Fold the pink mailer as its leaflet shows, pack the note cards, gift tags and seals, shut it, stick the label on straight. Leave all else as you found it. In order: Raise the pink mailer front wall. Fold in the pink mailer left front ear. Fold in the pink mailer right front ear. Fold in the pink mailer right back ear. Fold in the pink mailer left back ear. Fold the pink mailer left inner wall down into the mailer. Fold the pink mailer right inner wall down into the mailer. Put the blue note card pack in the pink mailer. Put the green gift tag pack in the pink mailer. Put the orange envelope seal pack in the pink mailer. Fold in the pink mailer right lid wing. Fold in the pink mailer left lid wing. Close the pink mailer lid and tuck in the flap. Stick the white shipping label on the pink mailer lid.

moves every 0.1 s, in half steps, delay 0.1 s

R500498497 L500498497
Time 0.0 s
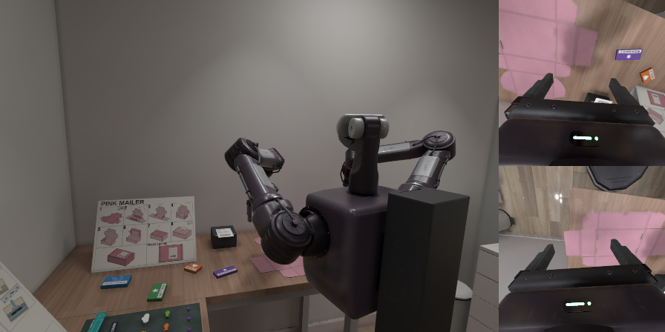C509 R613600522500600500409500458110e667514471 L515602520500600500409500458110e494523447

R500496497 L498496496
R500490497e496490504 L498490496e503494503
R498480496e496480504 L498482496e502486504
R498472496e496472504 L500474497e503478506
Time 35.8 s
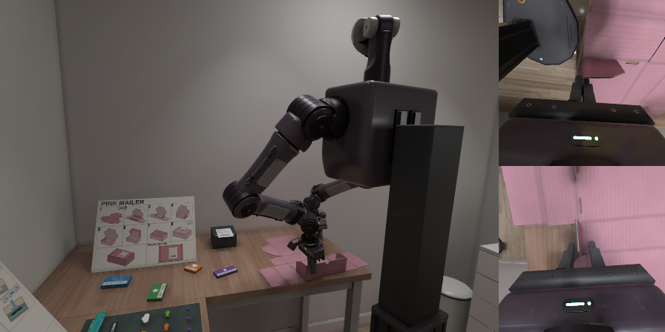C509 R588645543512594467406500465020e628550517 L565643484514598511465494593002e494553431

hold
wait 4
R501498496
R503498494 L500500497
hold
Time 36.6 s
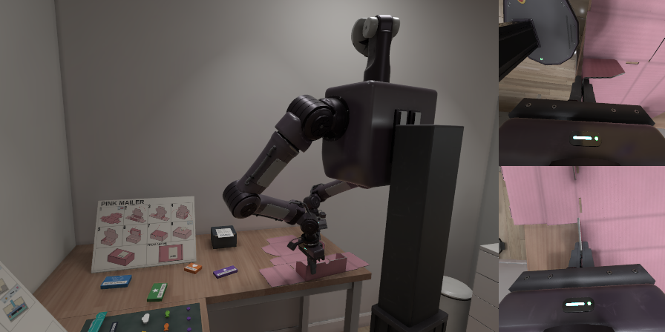C509 R588645543512594467406500465002e628550518 L565643483514598511465494594002e494553431

hold
R503494494513500504500
R504488493525500509500
R507486490530498511500
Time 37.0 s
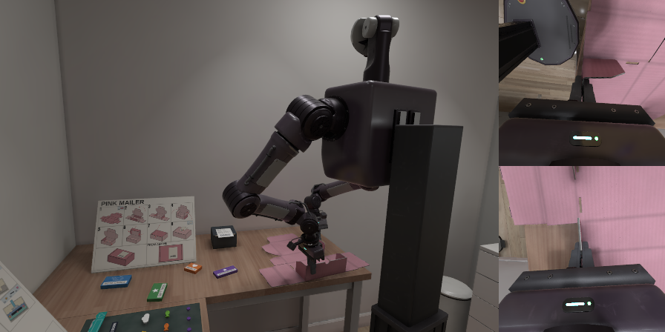C509 R588645542510596473406500465002e631552516 L565643484515598511465495594002e494553431

R507486490533498511500 L501500499
R505488488535500512500
R505488488535500512500
R505488488535498512500
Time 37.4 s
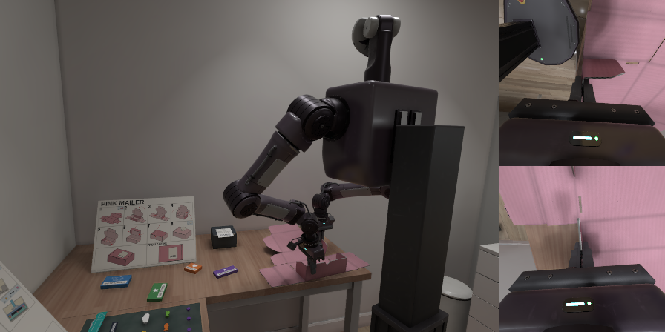C509 R589642540501600497406500466002e651558506 L565643483514598511465495594002e494553431

R504488487535498512500
R505490486535498512500
R505490486535498512500
R503492484535498512500
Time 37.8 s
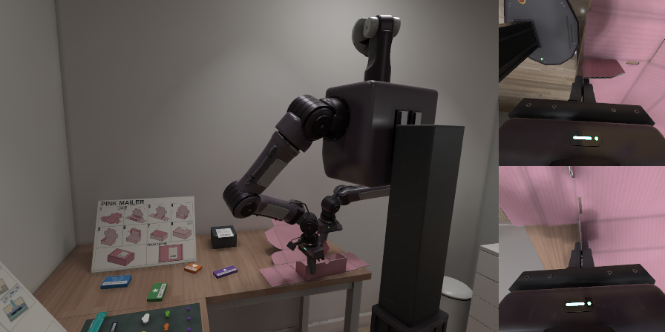C509 R590639537492597523406500465002e670555500 L565643484515598511465495594002e494553431

R502492483535498512500e537454536
R505494483533498514500e516462542
R505496483532498513500e499478534
R506498481532500513500e481498524
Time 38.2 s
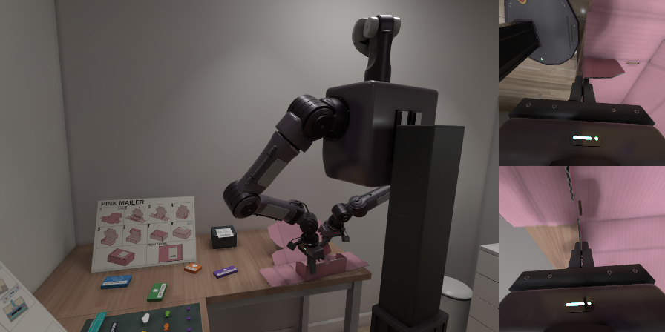C509 R591638534482586547406500465002e679546507 L565643484515598511465495594002e494553431

R506498481532500513500e467514513
R506500481533498511500
R505502483533498511500 L500500500499498499500
R506502484533498511500 L500500500496498499500
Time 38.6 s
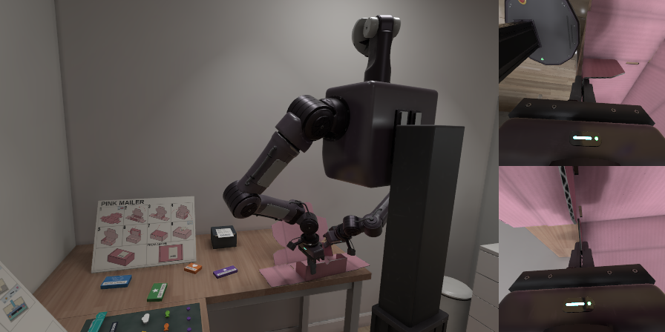C509 R593637530475570567406500466002e672548509 L565643483515598510465495594002e494553431

R506504484533498511500e455538470 L499500501494498497500
R505504486533500511500e450540466
R501504487535500512500e470544435
R501504490527500509500e495534425 L500500500500498500518
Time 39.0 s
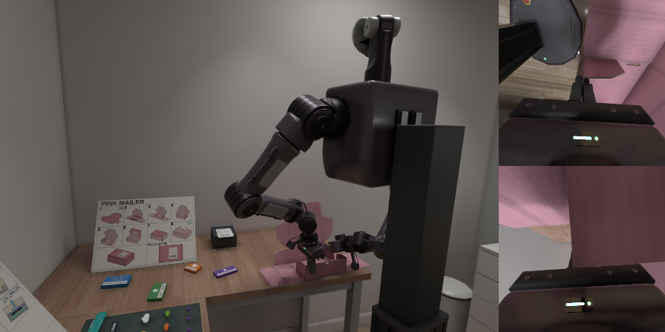C509 R594638527469548582406500465002e663557502 L565643484516598507465499594002e495554432

R503502494e504514457
R501502499504498501500
hold
hold
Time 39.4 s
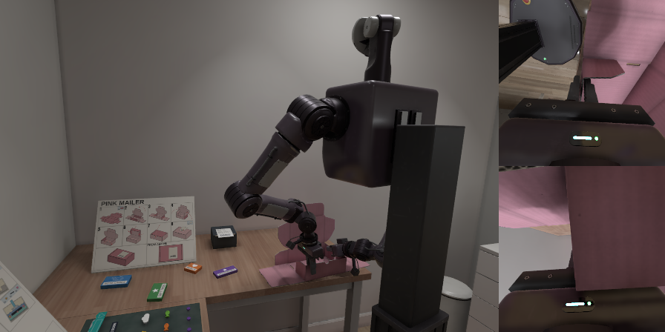C509 R594638526468540586406500465002e663561492 L564643484516598507465499594015e495554432

hold
hold
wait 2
L503458500506494487500
L497422503513486474480
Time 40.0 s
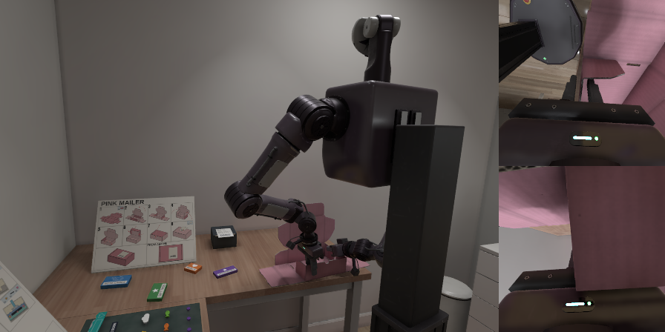C509 R594638526468540586406499465002e663561492 L565642484517598508464499593020e493552430

L471434506514484470500
L444464511514482470500
L423484517514482470500
L412494520514484470500
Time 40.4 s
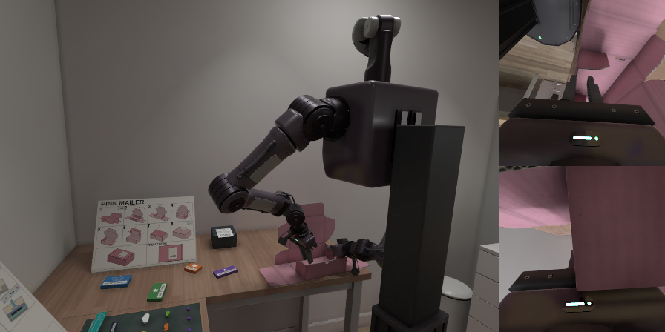C509 R594638526468540586406500465002e663561492 L558631485535592519454499589017e483545419

L410500521514484470500
L419502521513482471500
L432506527511476473500
L447510535507474474500
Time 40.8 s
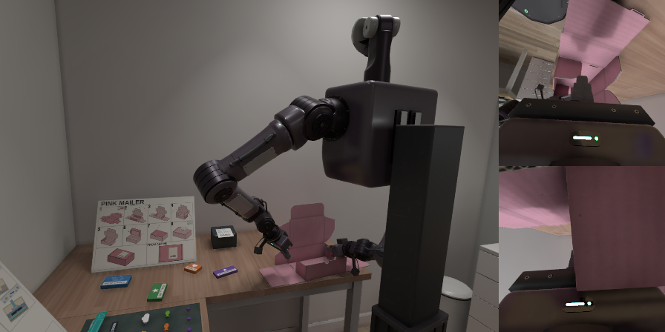C509 R594638526468540586406500465002e663561492 L539630490551579534442502582000e477535409

L462516539503472476500e508514510
L471520544502470477500
L478522545499470480500
L484524545498470482500
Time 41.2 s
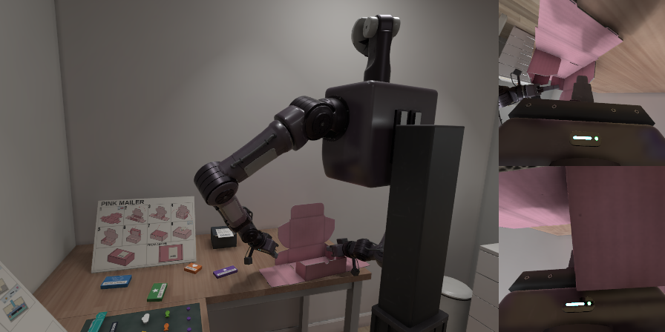C509 R594638526468540586406500465002e663561492 L529634499556568548427512568000e478537409

L485524546496468480500
L492524544496468480500
L515520540496472483500
L535516529495476485500
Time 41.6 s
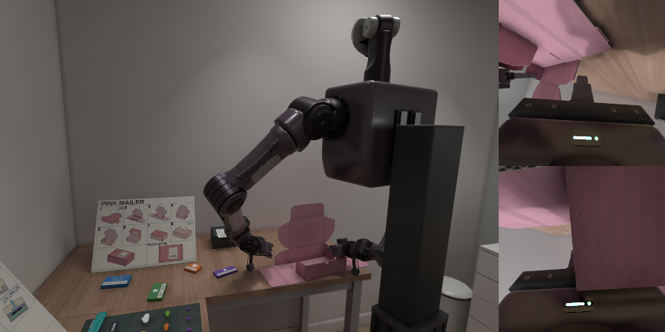C509 R594638526468540586406500465002e663561492 L525640509553560559416526548000e484545412

L541510508491480483500
L538504488486480482500
L531500472483480480500
L528498460483480477500
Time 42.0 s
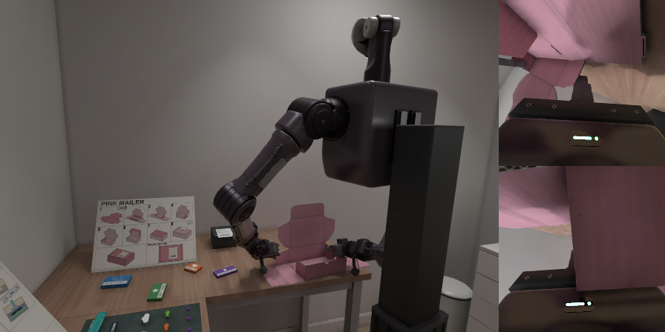C509 R595638526469540586406500466002e663561492 L533643511550558564414542529000e491551410

L529498462482480478500
L535498467482478478500
L544496475482478475500
L552496485482480475500
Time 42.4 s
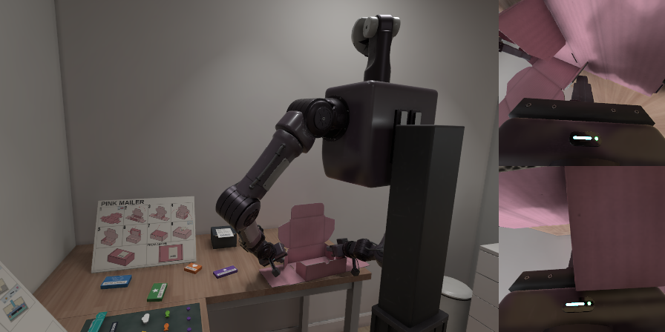C509 R594638526467540585407499464002e663561493 L539642505550558564419557511000e493551404

L554498497480480477500
L553498510480480477500
L548498522482480478500
L541500532485482481500e525522523
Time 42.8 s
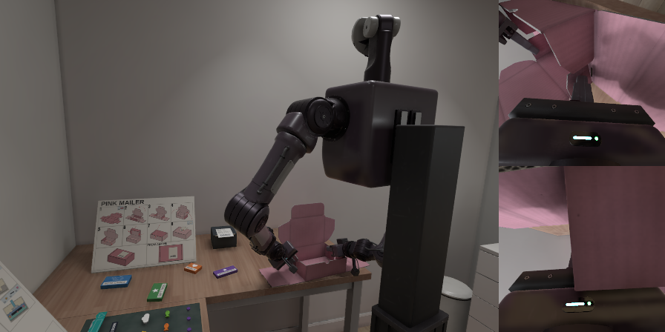C509 R594638526468540586406499465002e663561492 L550642504550558564431572489000e499555402

L532500542492490488500
L521500546498496496500
L510498528
L503498508
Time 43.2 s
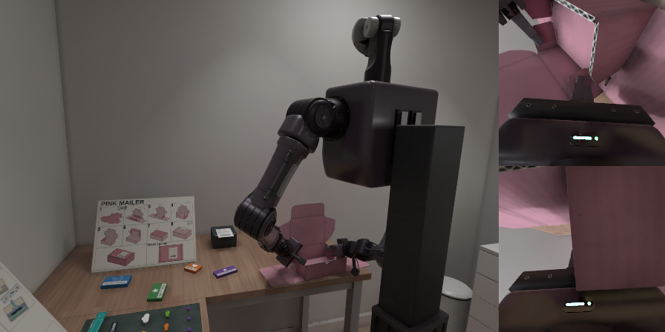C509 R594638526468540586406500466002e663561492 L557642514550558564440577478000e504560409

hold
hold
hold
hold
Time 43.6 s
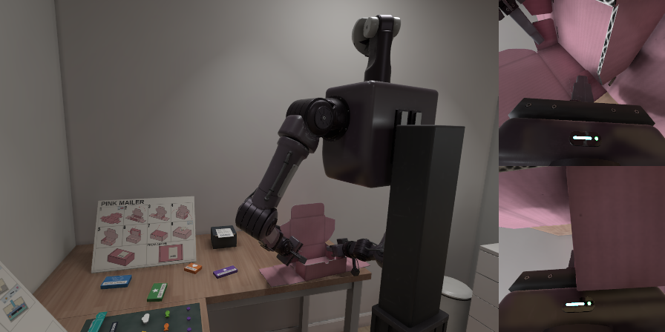C509 R594638526468540586406500465002e663561492 L557642514550558564440577478000e504560409

hold
L497500500
hold
L500498500
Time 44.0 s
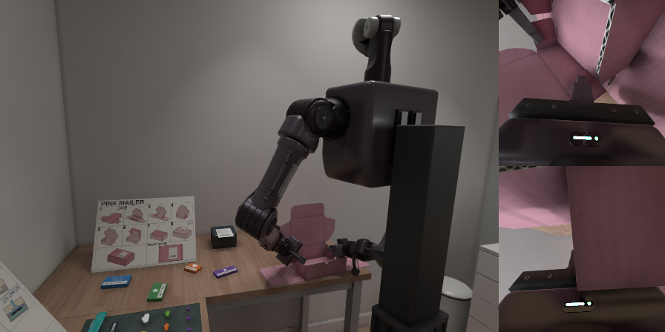C509 R594638526468540586406500466002e663561492 L556642514550558564440577478000e504560409

hold
hold
L498466479500498503500
L488434460502496507500
L466444448503494508500
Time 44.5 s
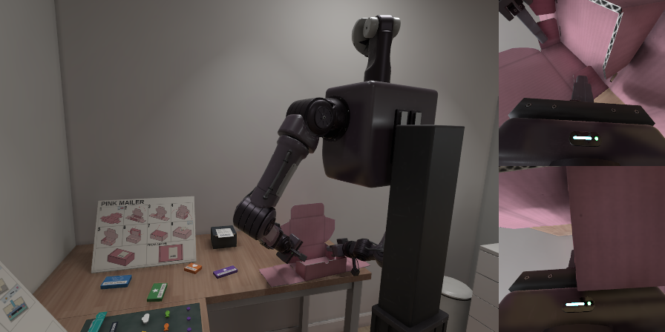C509 R594638526468541586406500465002e663561492 L556637512548559565439576477000e503558407

L444468446505494507500
L430490450503496506500
L421504456503496506500
L419510456502494507500
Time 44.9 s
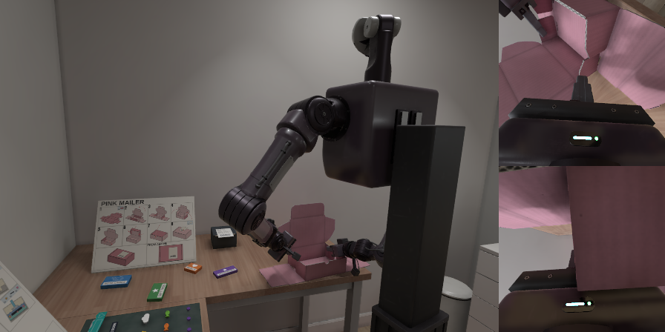C509 R594638526468540586406500465002e663561492 L542631500543560568436573476000e495549394

L419510456503494508500e470458476
L420508454505496507500
L420510454503496506500
R504502501499500507500 L419512456502494507500
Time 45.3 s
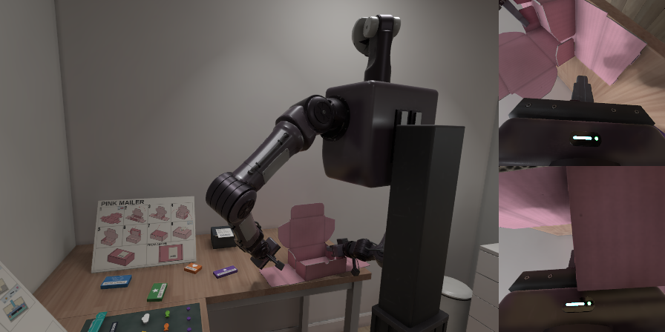C509 R594638526468540586406500465002e663561492 L524634491537560571433570475000e489540388

R506502503498500514500e514496496 L424518458502494507500
R509502502497500519500 L446542470503496506500
R509502502497500519500e517496494 L472560486502498504500
R509502502495500517500e518496492 L491542498
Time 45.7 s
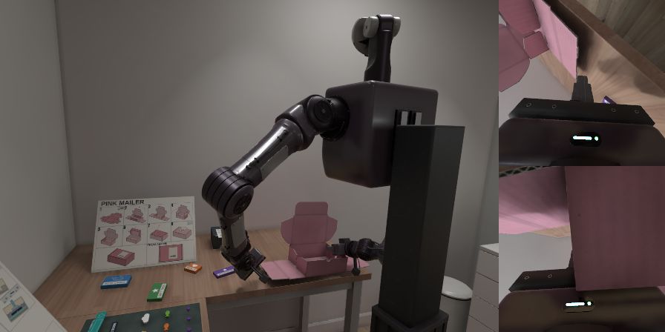C509 R596638526464540584407489466002e666560493 L509641483532560573431568474000e487536386

R507502504497498516500e515494492 L503512503
R506502503499498510500 L519500520
R501502501502500504500 L537498536
L545498543
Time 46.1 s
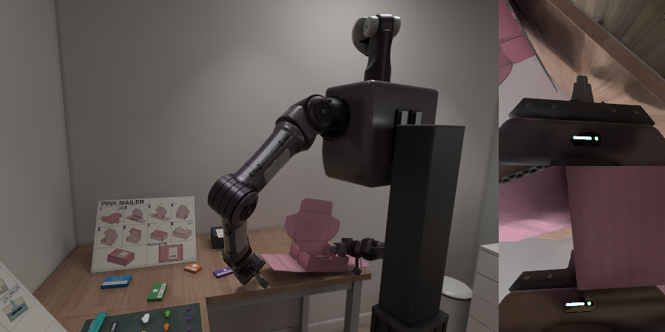C509 R597638526460539583408480466002e669559491 L511645486531561573431567474000e490541388

L543498542
R497502500504500496500 L527498524
R494500497508500488500e489510485 L512494508501500499500
R491500498509500484500 L514478505498504490500
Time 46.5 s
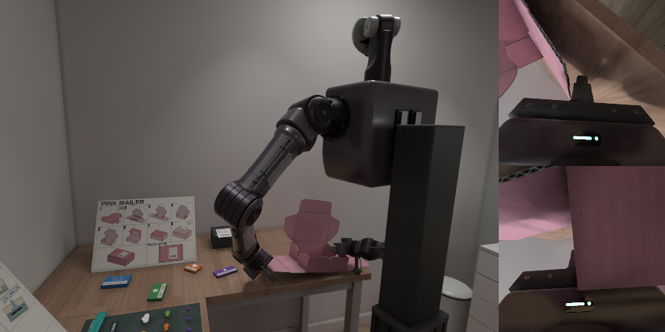C509 R596638526462540583408483466002e669559491 L518644493531561573430567474000e493546391

R491502498509500484500e486512479 L525460509496510480500
R491502498509500484500e486512477 L532452515496514475500
R491502498509498484500e485512481 L539454519497516473540
R494502497507498490500 L544458520496516475540
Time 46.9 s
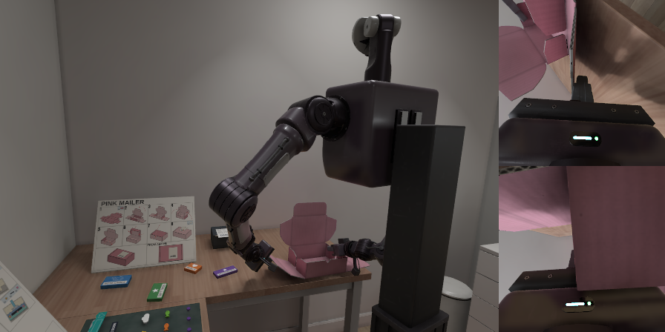C509 R595638526467540585406496465002e668561487 L524636496546557568440576477000e489544393

L546464518495516479540
L546478518497510489540
L543492515498504496540
L542502513500500500534
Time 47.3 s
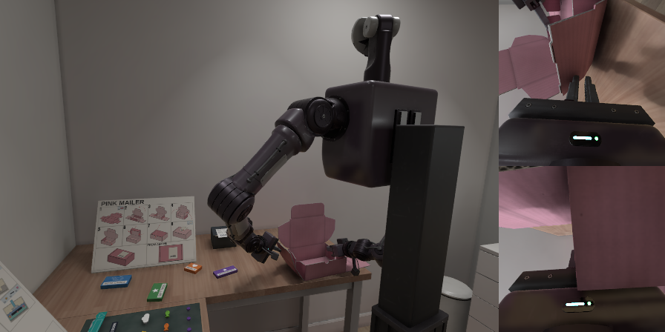C509 R594638526469541586406500466002e667561486 L533630500559552562448583480018e488545398

L542508513
L545508513
L546504515
L546496515499500507500e510512509
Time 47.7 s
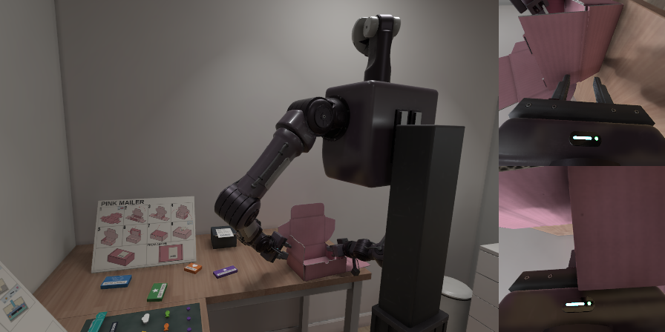C509 R594638526468540586406500465002e667561486 L542632504559552562448583480045e492549400

L543490515497498516500e506508505
L533494511496496526500
L523502505494494530500
L513506501495494533500
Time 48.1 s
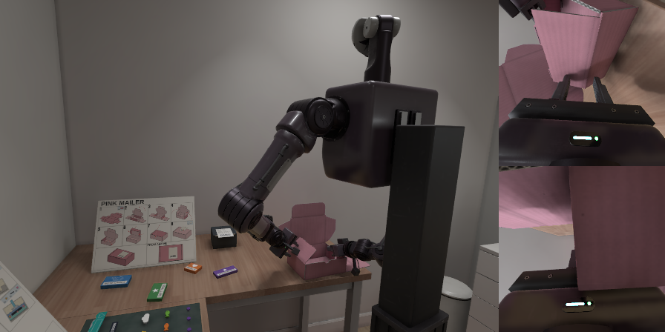C509 R595638526468540586406499466002e667562486 L549631506549561562437574477044e494551401

L508508500493496534500
L507510501493496534500
L506510500495496536500
L503512500495496536500
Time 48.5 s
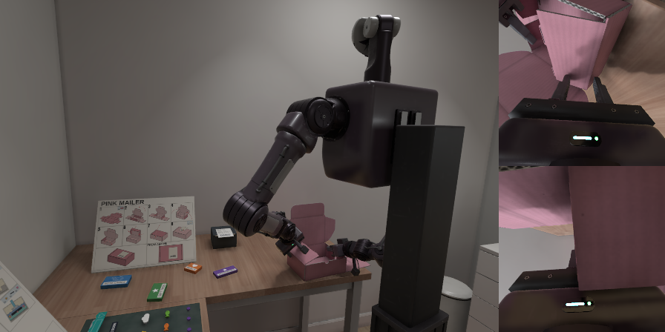C509 R595638526468541586406500465002e667562486 L551633507529574560421555471044e497553401

L500512497493496534500
L497512497496496534500
L496512496496498534500
L494512497495498536500
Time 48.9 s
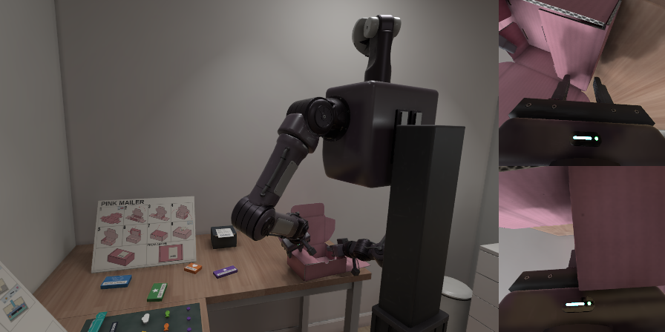C509 R595638526468541586406500465002e667562486 L551635507507581558411532467045e502557403

L494512497495498536500e516516542
L496510496495498536500e515514549
L494512495495498533500e518514549
L496520496495500520500
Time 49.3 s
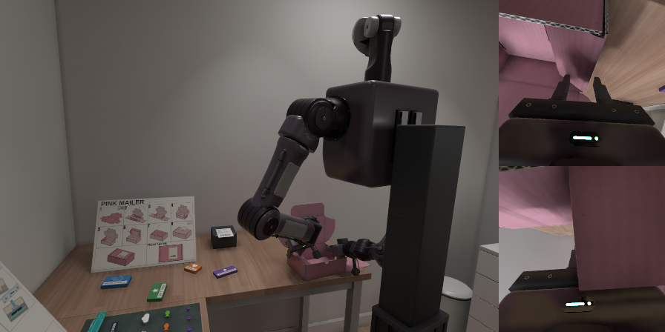C509 R595638526468541586406500465002e667561486 L550637506485582555406506465045e506561411

L499528499
L501532499
L504532498
L506530500
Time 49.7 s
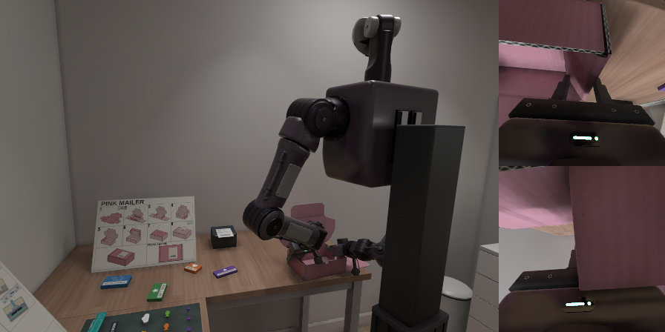C509 R595638526468541586406500465002e667561486 L550643506480582554406500465045e509563416

L507524501
L506512500
L501504499
hold
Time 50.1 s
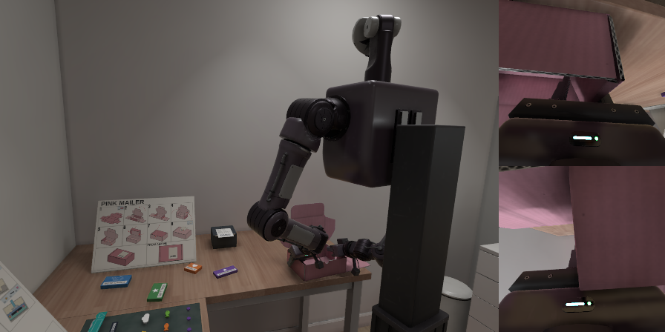C509 R595638526468541586406500465002e667561486 L551647507480582554406500465045e512564417

hold
L497500497500500500495
L496502496500500500484
L493500496
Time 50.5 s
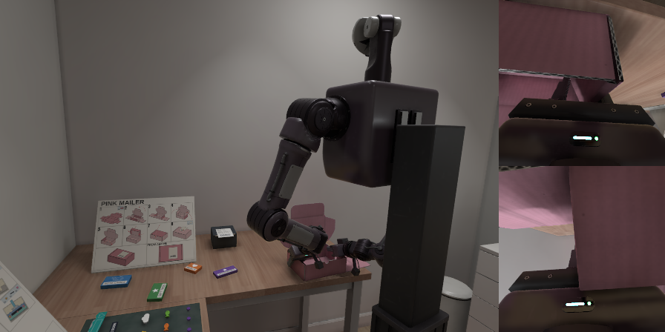C509 R595638526468541586406500465002e667561486 L551647507480582554406500465045e512564417

L491500495500500500473
R497502500503500500500 L490498496
L488498495501500501462
L488498495
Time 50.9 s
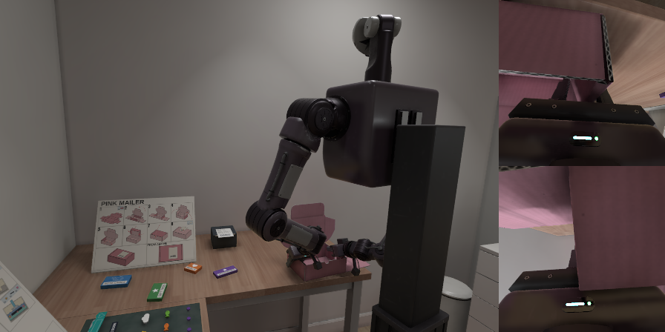C509 R594638526468541585406500465002e667561486 L549647506481582554406501465038e511563416

R501500501 L486500495
L483502495
L484504494497498506500
L486504495
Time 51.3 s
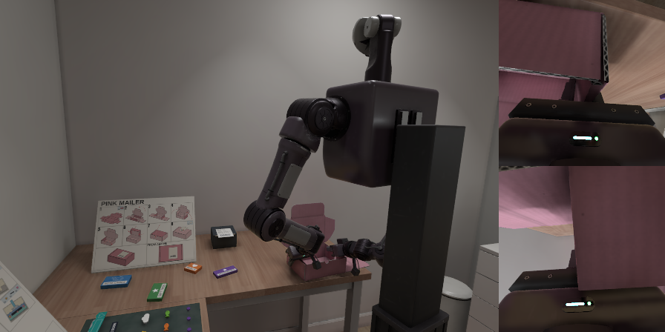C509 R594638525467541585407499464002e667561487 L549646506483582555406504466022e509563414

hold
L487502496
hold
hold
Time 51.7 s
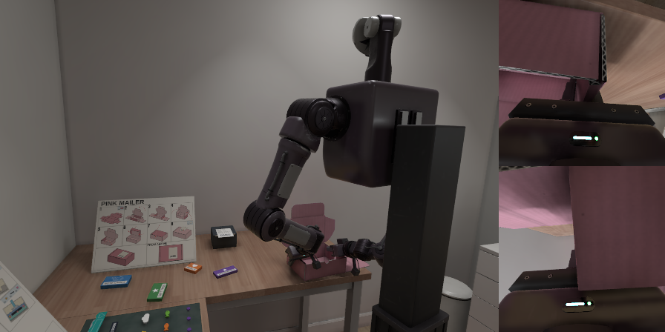C509 R594638525467541585407498464002e667561487 L549646506483582555406504465020e509562414

hold
L487502496
L486498495
L487502496
